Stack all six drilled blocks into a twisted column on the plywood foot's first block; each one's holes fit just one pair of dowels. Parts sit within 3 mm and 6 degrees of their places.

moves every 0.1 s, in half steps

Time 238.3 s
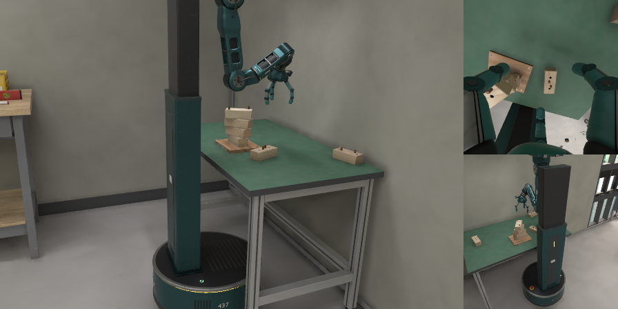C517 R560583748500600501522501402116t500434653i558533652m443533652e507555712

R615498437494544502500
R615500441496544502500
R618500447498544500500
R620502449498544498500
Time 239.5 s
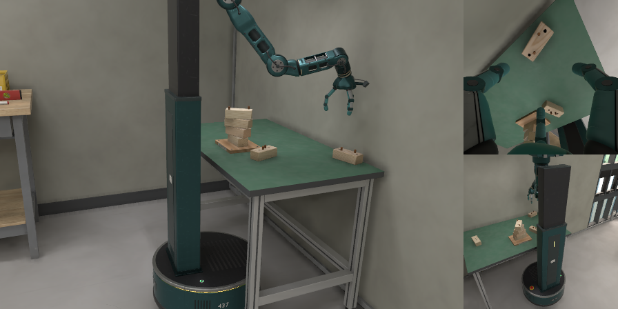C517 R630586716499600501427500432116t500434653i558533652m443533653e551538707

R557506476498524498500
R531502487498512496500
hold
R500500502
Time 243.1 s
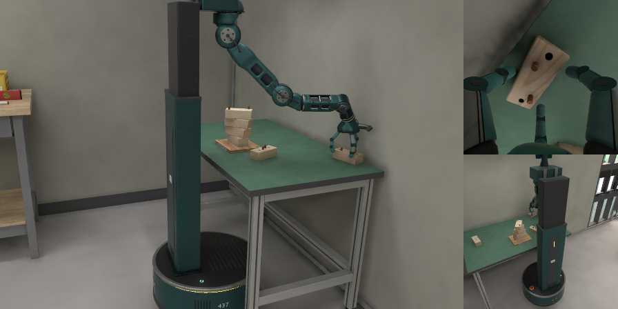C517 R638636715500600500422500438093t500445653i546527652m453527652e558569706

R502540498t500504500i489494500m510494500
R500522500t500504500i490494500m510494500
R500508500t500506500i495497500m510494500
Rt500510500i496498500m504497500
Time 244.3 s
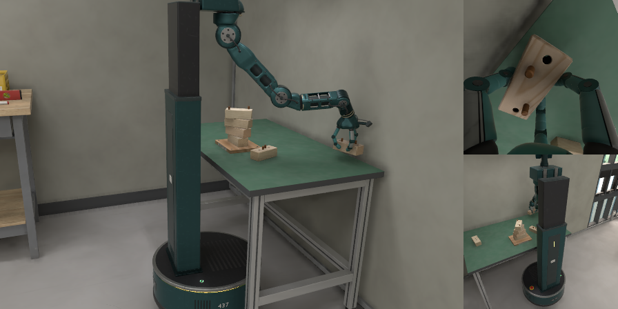C517 R636627716500600500424500435055t500447652i523514649m476514649e557571707

R476372509502476500500
R474368511502468500500
R472368511502464500500
R470368511502462500500
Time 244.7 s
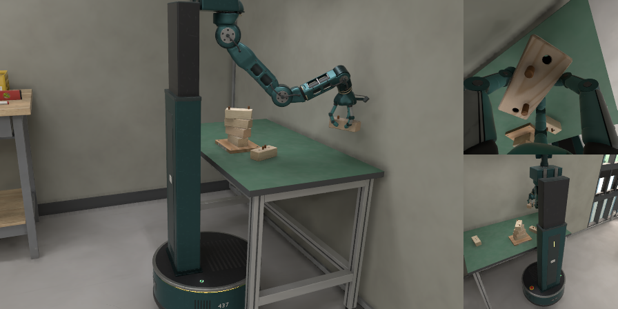C517 R630600718502600501440502420055t500447652i523513649m477513649e558570706

R468376511502460500500
R470384511502458500500
R476408509500466502500
R484438505500480502500
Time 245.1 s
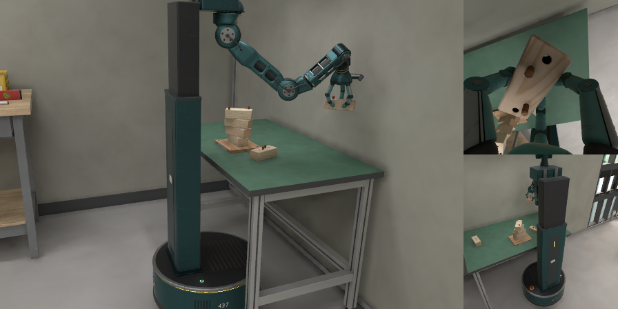C517 R625581719502600502460503408055t500447652i523513649m477513649e564563705

R492468504502490502500
hold
hold
hold
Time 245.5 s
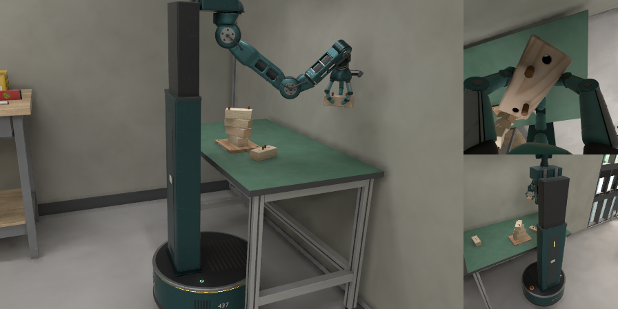C517 R624577720501600503464503407055t500447652i523513649m477513649e566561705

B496500500
B486500501
B471500502
B456500502
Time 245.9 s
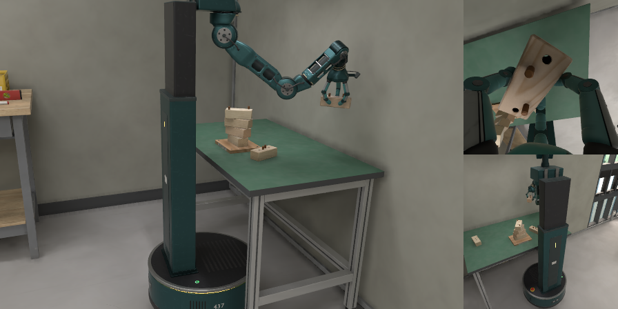C517 R618578718500600502464502407055t500447652i523513649m477513649e561561703

B445500502
B439500503
B438500504
B443500504
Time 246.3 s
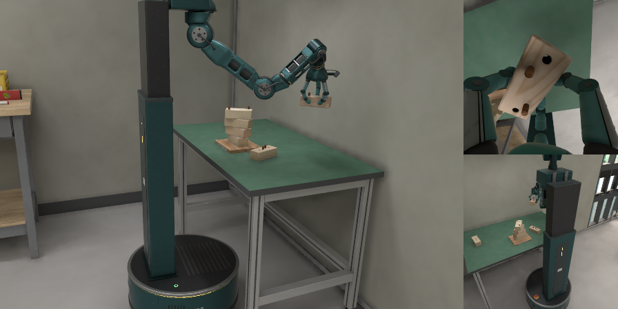C517 R596576712501600503465503406055t500447652i523513649m477513649e538561696

B452500503
B464500502
B480500501
B492500503
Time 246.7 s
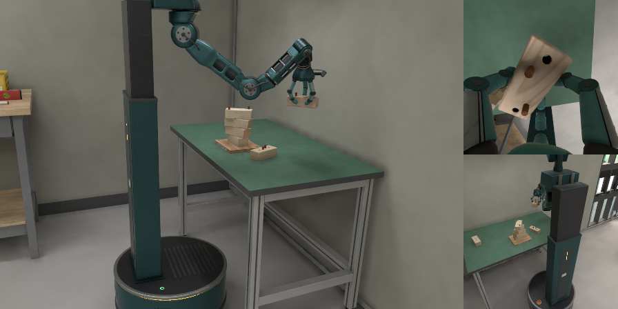C517 R580576707501600503465503406055t500447652i523513649m477513649e523561691

B494500512
B487500526
R498498502 B479499542
R488492501 B473499555
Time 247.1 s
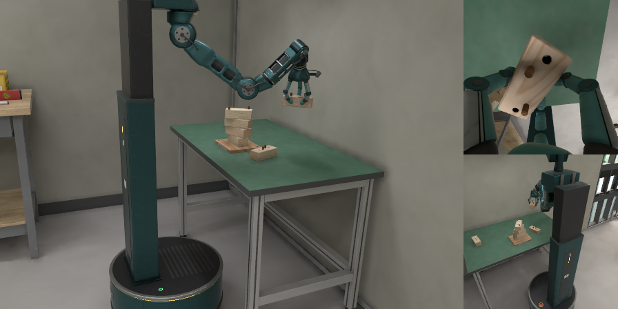C517 R574577718500600503474503404055t500447652i523513649m477513649e518561695

B468498564
R498498502 B464498572
B461497577
B460497579
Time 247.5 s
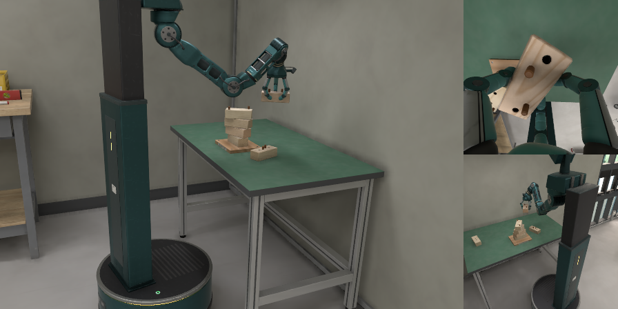C517 R551577739500600503494503400055t500447652i523513649m477513649e502561706

B461497578
R496496499 B463497573
B466498567
B470498557
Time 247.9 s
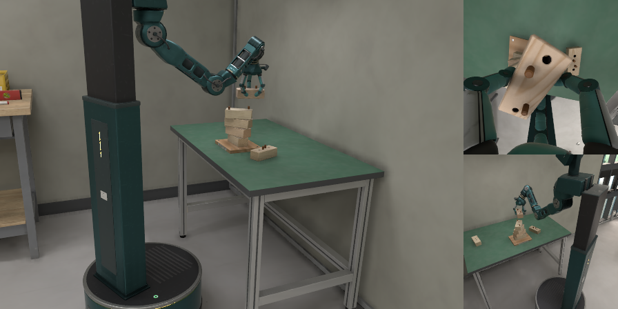C517 R524577755500600503514503401055t500447652i523513649m477513649e483561712

R504500498 B476499546
B483499534
R503500500 B490499519
R504502501
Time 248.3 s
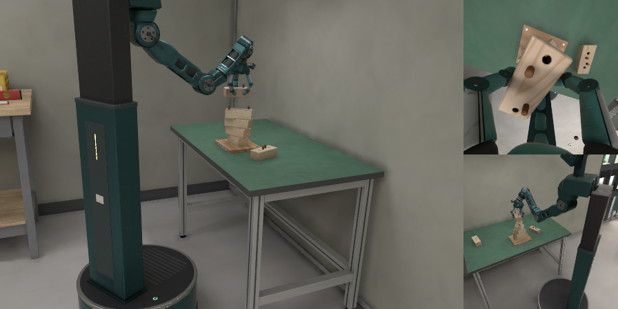C517 R512576759499600503523503403055t500447652i523513649m477513649e473561714

R506502499
hold
hold
hold
